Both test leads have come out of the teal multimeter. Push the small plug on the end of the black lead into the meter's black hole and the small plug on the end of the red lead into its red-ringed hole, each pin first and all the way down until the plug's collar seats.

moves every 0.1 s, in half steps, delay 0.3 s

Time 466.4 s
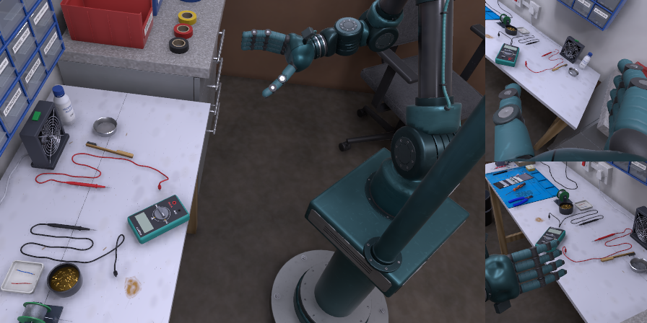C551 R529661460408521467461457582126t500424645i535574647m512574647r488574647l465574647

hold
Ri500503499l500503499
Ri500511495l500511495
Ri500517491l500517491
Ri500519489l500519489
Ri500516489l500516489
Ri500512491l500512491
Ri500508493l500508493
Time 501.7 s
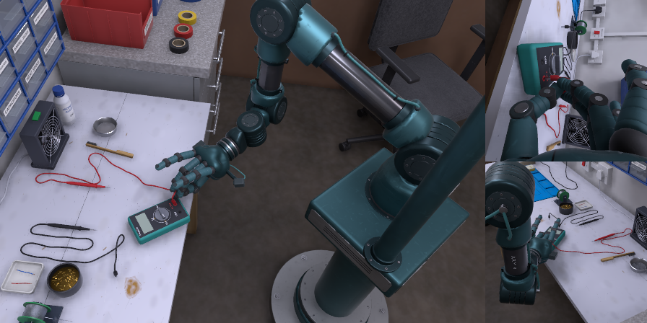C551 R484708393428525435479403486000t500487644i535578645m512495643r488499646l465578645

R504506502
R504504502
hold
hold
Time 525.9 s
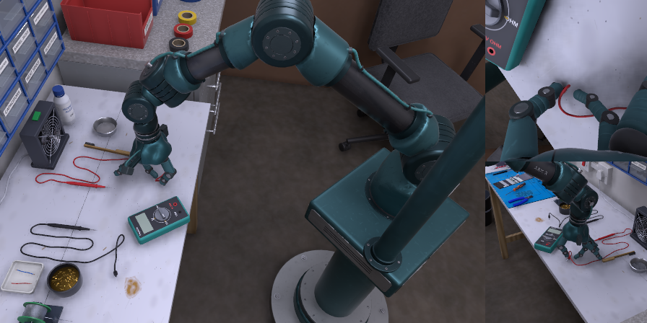C551 R469720410509599491409512541057t500486645i535603628m512604628r488519646l465603628

Rr500495500
Rr500493499
R502506499r500492497
Rr500495497
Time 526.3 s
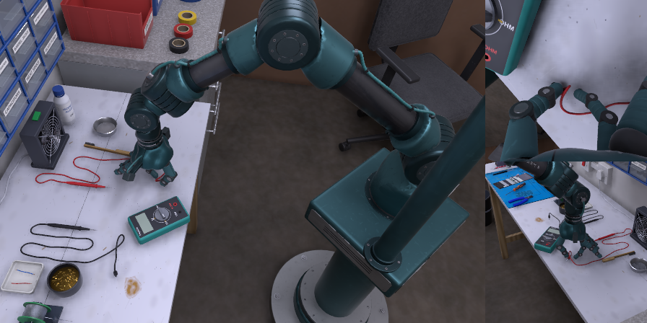C551 R469720409505600499410505542057t500486645i535603628m512604628r488518648l465603628

Rr500485494
Rr500486493
Rt500502499r500488493
Rt500503498r500488493
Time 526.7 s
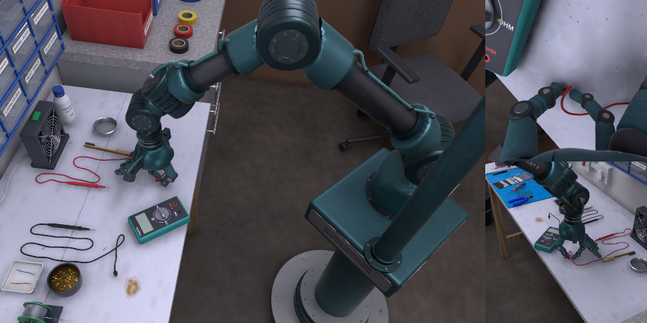C551 R469720409505600499410505542053t500486645i535603628m512604628r488510645l465603628

Rt500505497r500487492
Rt500507496r500487492
Rt500511494r500487492
Rt500514493
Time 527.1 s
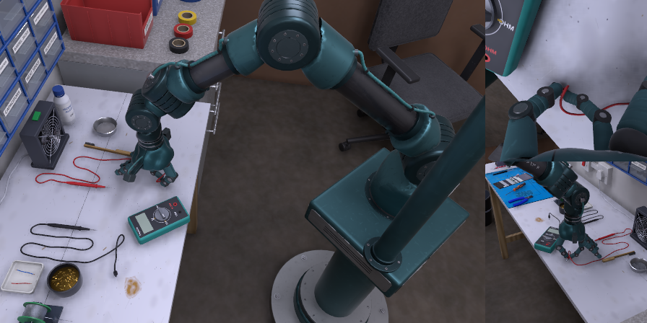C551 R469721409506600499410506542049t500485644i535603628m512604628r488502642l465603628

Rt500517492
Rt500519491
hold
hold
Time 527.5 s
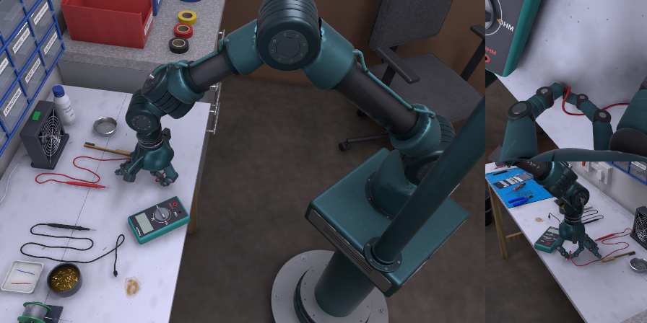C551 R469721409506600499410505542048t500487643i535603628m512604628r488503642l465603628

Rt500495502r500490494
Rt500493503r500486493
Rt500496503i500499501m500471517r500507503l500499501
R500496500m500465518r500509504
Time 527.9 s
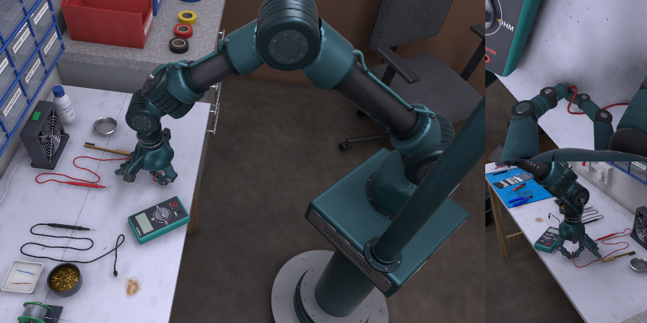C551 R469721409506600499410505542043t500493641i535603628m512604628r488506643l465603628

R500494500m500467514
R500494500m500480504
Rm500486501
Rm500488500
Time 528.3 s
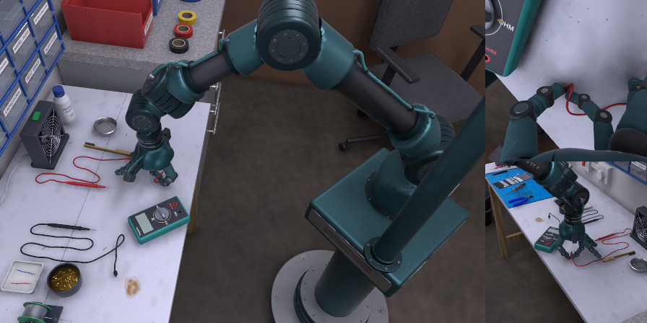C551 R469720409506600499410505542037t500488644i535603629m512576644r488510645l465603629

Rm500489500
Rm500489500
Rm500489500
Rm500489500
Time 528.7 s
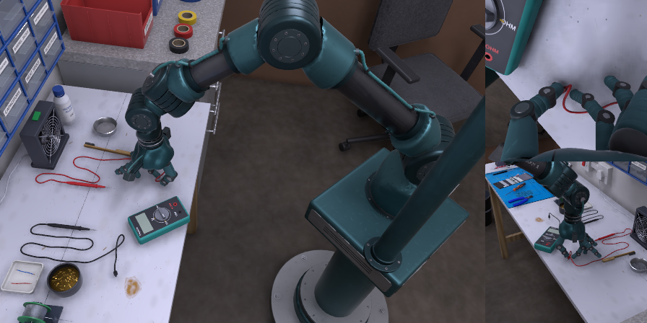C551 R469720409505600499410505542029t500487645i535603629m512557646r488513646l465603629

Rm500489500
R500498500m500488500
R500496500m500488500
R500494500m500488500
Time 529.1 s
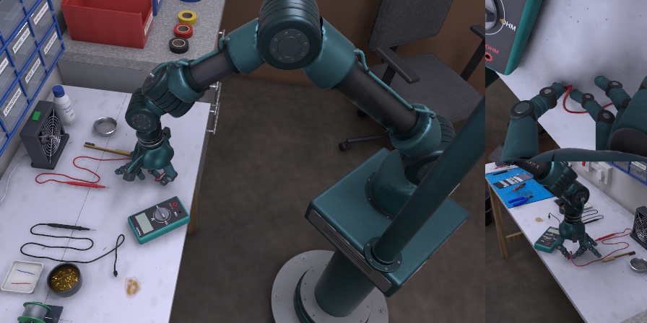C551 R469720409505600499410505542022t500488644i535603629m512544646r488513646l465603629

R497494499501496502500m500488500
R496496498499494503500m500488500
R495498496498494504500t500493500m500489500r500504500
R495500496498494504500t500492500m500494500r500506500
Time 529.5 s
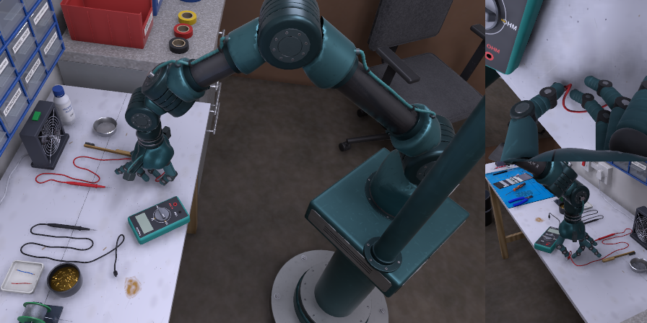C551 R469719409505600499410505542015t500488644i535603629m512530647r488513646l465603629

R495502496499494506500t500492500
R498502497499494506500
R499502498498496504500
R497502499498496504500
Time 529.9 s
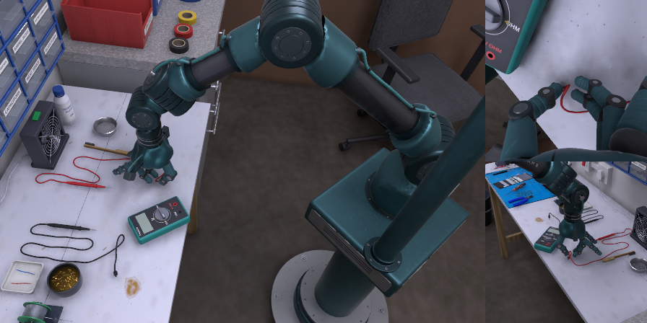C551 R468718409503600498408503538016t500483644i535603629m512518647r488517646l465603629

R497504499498498501500
R500504500
R500504500
R500504500
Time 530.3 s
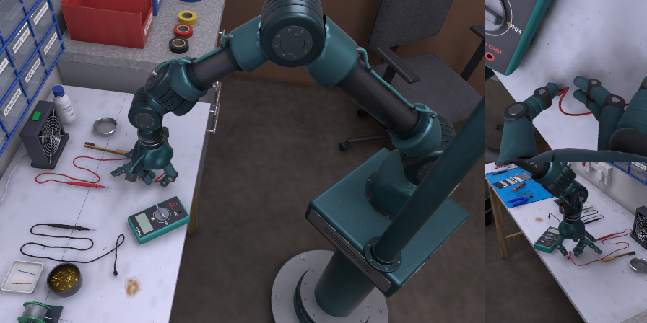C551 R468719408500600497406501535021t500479644i535603629m512518647r488518646l465603629

R500504500
hold
hold
hold
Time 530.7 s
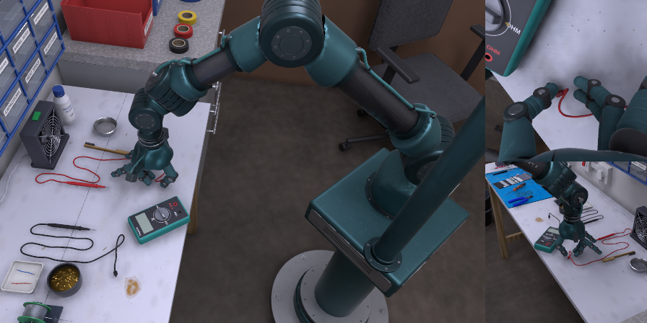C551 R468720408500600497406502535021t500479644i535603629m512518647r488518646l465603629

Rt500504500m500497500r500497500
Rt500505500m500495500r500495500
R499500498t500505500m500495500
Rt500505500m500495500r500495500
Rt500505500m500495500r500495500
Rt500505500m500495500r500495500
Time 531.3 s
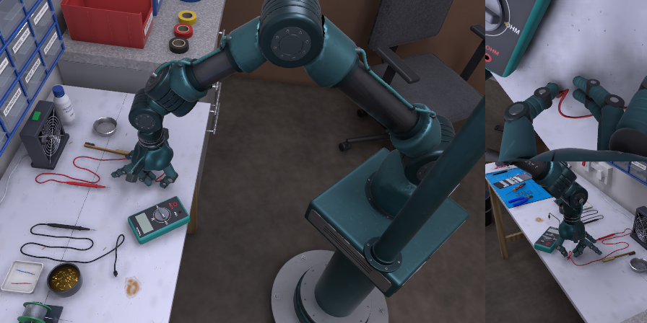C551 R468720408500600497406502535015t500482644i535603629m512515647r488515646l465603629

Rt500505500m500495500r500495500
Rt500505500m500495500r500495500
Rt500505500m500495500r500495500
Rt500505500m500495500r500495500
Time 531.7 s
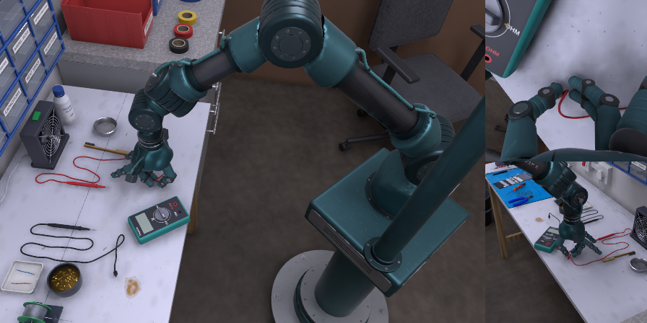C551 R468720408500600497406502535005t500487644i535603629m512510647r488510647l465603629

Rt500505500m500494500r500495500
Rt500506500r500494500
Rt500506499
Rt500505498m500496498r500495498
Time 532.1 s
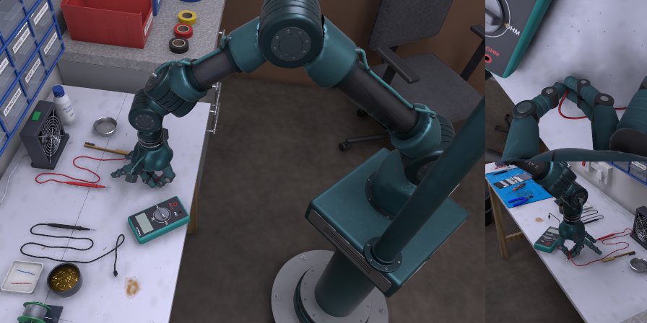C551 R468720408500600497406502535000t500491645i535603629m512504647r488506647l465603629

R500502500t500512494i500497502m500491495r500489494l500496503
Rt500518491i500494505m500486493r500484492l500494505
Ri500494505r500485493l500494505
Rt500512495i500494505m500492497r500490496l500494505
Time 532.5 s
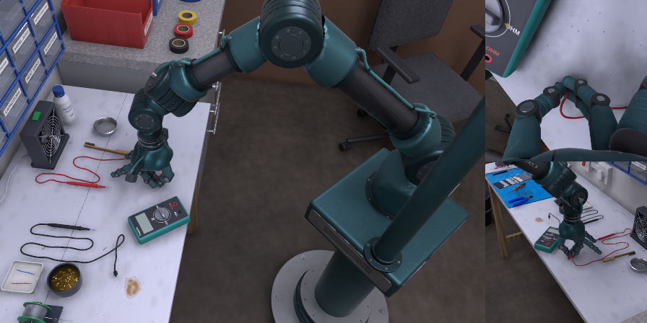C551 R468720408500600497406501535000t500492646i535602629m512502647r488505648l465602629

Rt500510495i500494505m500494497r500491496l500494505
Ri500493505l500493505
Ri500493504l500493504
Ri500496503
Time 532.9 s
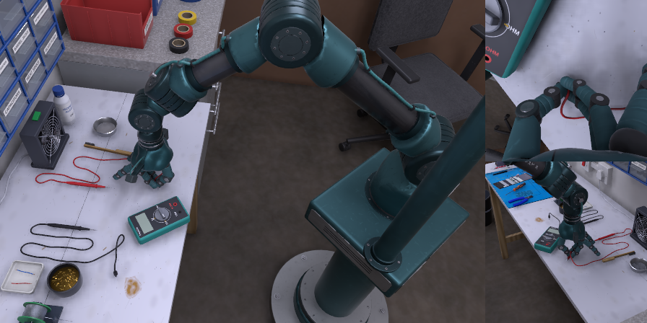C551 R468720408500600497406502535000t500492645i535595635m512500647r488504648l465595635

Ri500495503l500494503
Ri500495503l500493504
Ri500498501l500493504
R500498500t500512494i500498501m500492496r500489495l500494503
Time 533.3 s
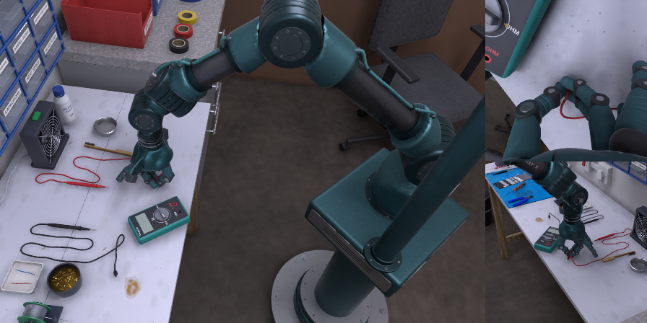C551 R468720408500600497406502535000t500492645i535589640m512500647r488504647l465587640

R500492500t500513494i500498501
R500486500
R500480500i500498501
R500478500m500491496l500499500
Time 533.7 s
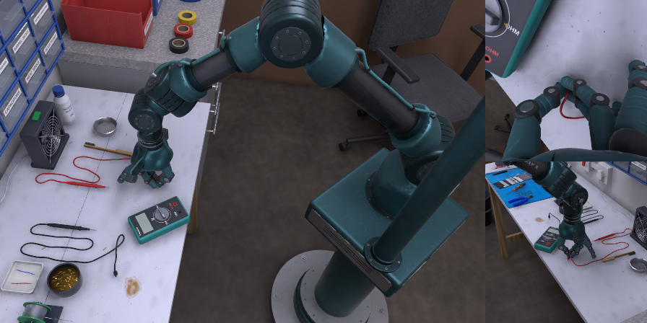C551 R468720408500600497406502535000t500492645i535585642m512500647r488504647l465580645

R500474500i500498501
R500480500
hold
hold
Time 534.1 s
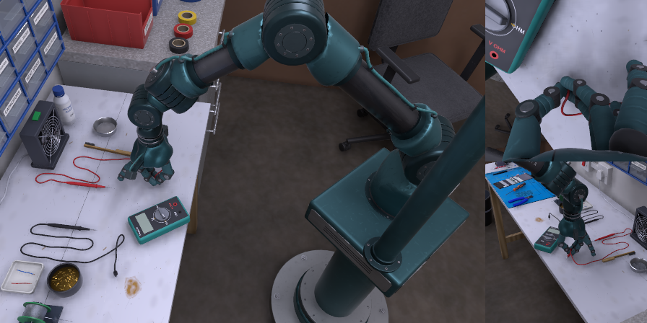C551 R468716408500600497406501535000t500492645i535583643m512500647r488504647l465578645

Ri500499500
hold
R500498500499500503500i500499500
R502488499497504511500i500498501
R505474497495506522500i500497501
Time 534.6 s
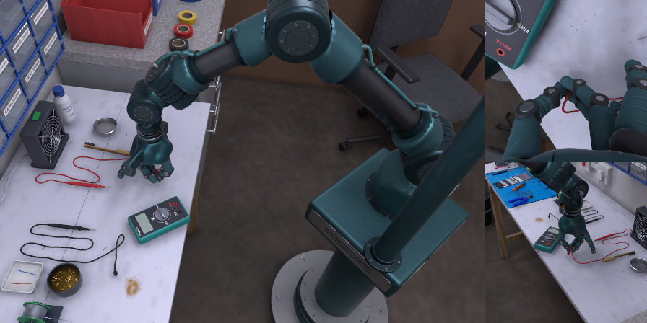C551 R468714408500600497406502535000t500492645i535580644m512500647r488504647l465578645

R513464490491510531500i500498501
R517460482491510536500
R520462476491510539500t500514493m500491495r500488494
R523466469491510539500t500513494m500492496r500489495
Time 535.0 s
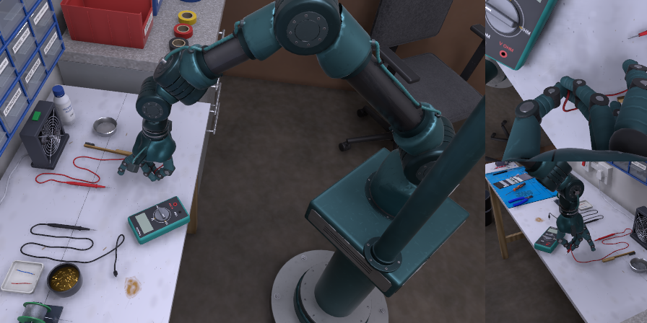C551 R468710407487599494408491539000t500492645i535578645m512500647r488503647l465578645

R527472467489512540500
R527478464489512540500
R528484462491510539500
R529490459491510539500
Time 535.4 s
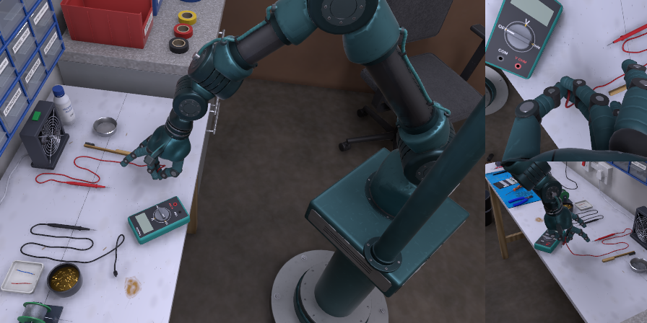C551 R472703401461591489417470547000t500492645i535578645m512500647r488503647l465578645

R530496458491510539500
R529504459489512540500t500514493m500491495r500488494
R524514466489510540500
R519522474490510537500t500516492m500489494r500487494
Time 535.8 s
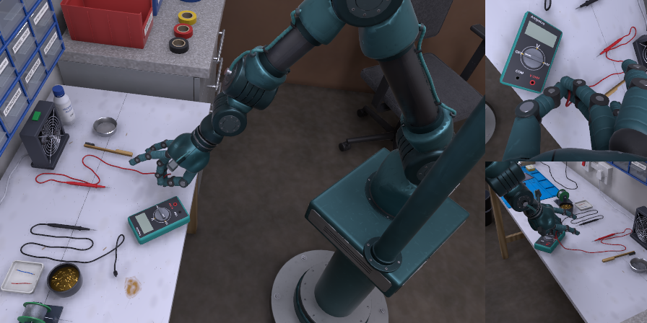C551 R477700395440579488429455554000t500492645i535578645m512500647r488503647l465578645

R512526485492510533500t500518491m500488494r500485493
R506522491495508526500t500520489m500486492r500483491
R501514497498504515500t500518490m500487493r500485492
Rt500516492i500499500m500489494r500487494l500499501
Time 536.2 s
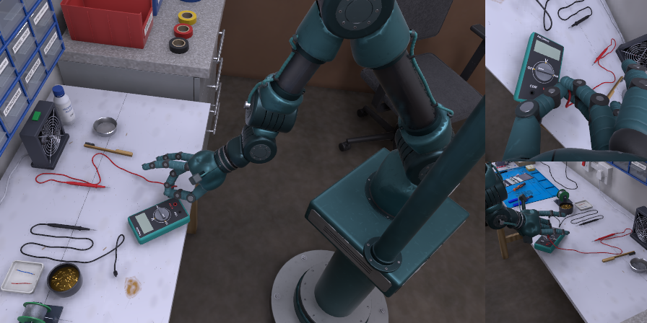C551 R481703388420559488448442563000t500493645i535578645m512500646r488503647l465578645

R498500501498500501500t500512494m500492496r500490495
hold
hold
R502502499i500501500
